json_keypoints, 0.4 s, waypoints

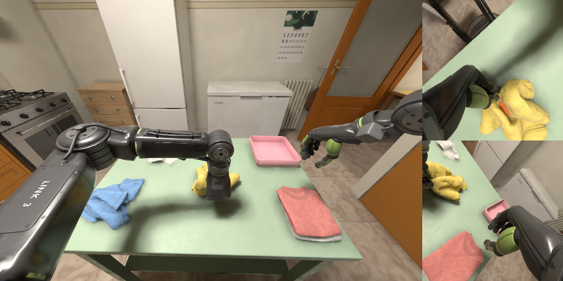R 427 -295 1014, 1 0 -100, 90 44 1, 24, tips 15 27 124, 21 66 126, 4 67 126, -13 67 121, -28 69 109. L 426 3 867, 59 2 -81, 81 1 59, 0, tips 14 -40 125, 21 -51 126, 4 -50 125, -13 -48 122, -28 -49 109. Base. Camera 110 0 1307, 81 2 -58, 2 -100 0
{"right": {"points": [425.7, -294.6, 1134.5, 406.8, -304.7, 1014.3, 446.3, -285.1, 1014.6], "thumb": [15.0, 27.4, 124.4], "index": [20.9, 66.2, 125.6], "middle": [4.2, 66.8, 125.7], "ring": [-12.9, 67.2, 121.4], "little": [-28.0, 68.9, 109.3]}, "left": {"points": [355.4, 1.4, 964.2, 434.2, 3.5, 873.2, 418.1, 3.3, 861.4], "thumb": [14.5, -39.8, 124.8], "index": [21.4, -51.1, 125.9], "middle": [4.4, -50.4, 125.1], "ring": [-13.0, -47.6, 121.6], "little": [-27.5, -48.7, 109.0]}, "base": [0.0, 0.0, 0.000]}

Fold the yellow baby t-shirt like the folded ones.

{"right": {"points": [425.8, -294.7, 1134.4, 406.8, -304.9, 1014.2, 446.6, -285.2, 1014.5], "thumb": [15.1, 27.2, 124.6], "index": [21.6, 66.3, 125.2], "middle": [4.0, 66.6, 125.2], "ring": [-12.8, 67.3, 121.4], "little": [-27.9, 69.3, 109.3]}, "left": {"points": [304.9, 0.5, 933.4, 388.1, 3.0, 846.5, 372.6, 2.8, 833.9], "thumb": [21.3, -81.4, 100.4], "index": [18.4, -25.5, 112.7], "middle": [4.9, -39.9, 119.5], "ring": [-13.0, -47.5, 121.5], "little": [-27.1, -49.3, 109.0]}}
